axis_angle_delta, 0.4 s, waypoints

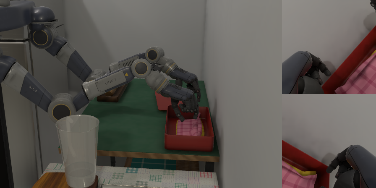R 732 -32 112, 28 -1 -96, 96 0 28, 17, tips 15 25 124, 15 69 125, 7 44 74, -10 40 66, -21 39 60. L 725 168 105, 29 -7 -95, -92 25 -30, 29, tips 15 -17 125, 15 -77 125, 7 -44 74, -10 -40 66, -21 -39 60. Base. Camera 815 -1191 590, -20 92 -32, 98 21 0

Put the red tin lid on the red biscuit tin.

right position: -14.5 -0.9 2.7; rotation: -0.36 0.42 0.83 10.0; gripper: 1.7; thumb: 0.0 0.0 0.0; index: 0.0 0.0 0.0; middle: 0.0 0.0 0.0; ring: 0.0 0.0 0.0; little: 0.0 0.0 0.0
left position: 0.1 0.0 0.0; gripper: 3.0; thumb: 0.0 0.1 -0.1; index: 0.0 0.0 0.0; middle: 0.0 0.0 0.0; ring: 0.0 0.0 -0.1; little: 0.0 0.0 -0.1
base: 0.0 0.0 0.0
